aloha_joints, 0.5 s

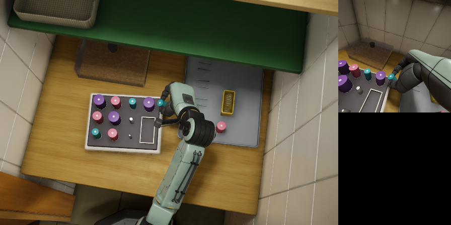R joints -9 12 111 30 -90 0, 563 223 973, -19 37 -91, 89 45 0, 8, tips 20 37 148, 22 73 150, 8 54 76, -14 52 67. Torso joints 692. Base. Camera 261 -8 2273, 21 15 -97, 57 -82 0
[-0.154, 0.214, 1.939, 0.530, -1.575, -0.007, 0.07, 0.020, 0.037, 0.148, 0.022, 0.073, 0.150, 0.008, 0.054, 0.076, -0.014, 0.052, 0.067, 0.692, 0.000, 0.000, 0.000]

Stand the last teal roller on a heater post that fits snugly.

[-0.056, 0.096, 1.986, 0.872, -1.566, 0.111, 0.00, 0.023, 0.054, 0.143, 0.024, 0.057, 0.145, 0.008, 0.054, 0.076, -0.014, 0.052, 0.067, 0.692, 0.000, 0.000, 0.000]
